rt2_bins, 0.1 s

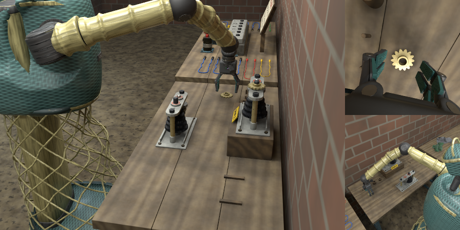R 771 224 41, -1 1 -100, -99 14 1, 82. Base. Camera 663 -1577 784, -8 89 -44, 100 8 -3

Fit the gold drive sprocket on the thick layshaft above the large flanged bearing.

0 128 128 126 128 128 128 68 128 128 128
